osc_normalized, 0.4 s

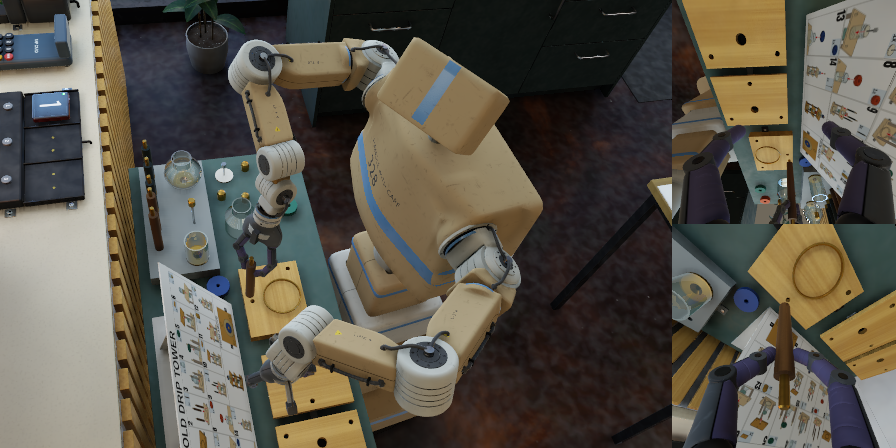R 390 -11 152, 27 21 -94, -62 78 0, 15, tips 0 -15 145, 0 16 146. L 413 264 178, -2 -17 -98, 99 -11 0, 90, tips 0 53 146, 0 -53 146. Base. Camera 614 665 1436, -29 -47 -83, -93 35 13

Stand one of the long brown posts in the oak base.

[-0.036, 0.026, -0.049, 0.000, 0.000, 0.000, 0.99, 0.000, 0.000, 0.000, 0.000, 0.000, 0.000, -0.001, -0.001, 0.003, 0.000, 0.000, 0.000, -0.42, 0.000, 0.000, 0.000, 0.000, 0.000, 0.000, 0.000, 0.000, 0.000]
